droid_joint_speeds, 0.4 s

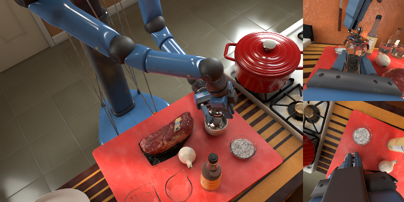R joints -30 55 45 1 -80 -2, 699 140 173, 29 18 -94, 52 -85 0, 10. L joints -2 3 77 122 -19 57, 651 133 89, 95 -32 1, -32 -95 0, 45. Torso joints 757. Camera 1044 -306 1046, -53 24 -81, 57 81 -12

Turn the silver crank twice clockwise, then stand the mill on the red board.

[0.13, -0.41, 0.80, 0.04, -0.39, -0.12, 0.92, 0.00, 0.00, 0.00, 0.00, 0.00, 0.00, 0.63, 0.000]
